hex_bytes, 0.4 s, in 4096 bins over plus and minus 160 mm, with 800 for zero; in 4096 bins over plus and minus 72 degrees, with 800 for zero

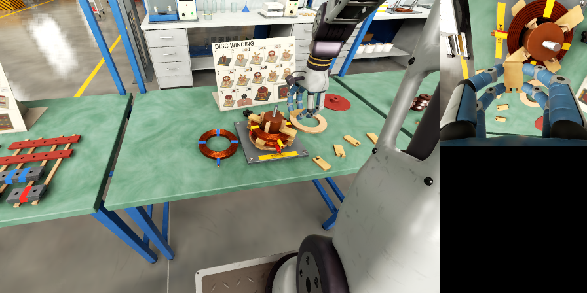R 268 353 504, 1 100 0, -33 0 94, 26, tips 19 -21 146, 18 21 146, -18 21 145, -18 -21 146. Base. Camera 1374, 0 72 69, 100 0 0

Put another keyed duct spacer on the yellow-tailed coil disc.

BE89388647F880754AE93800800800800800800800800800800800800800800800
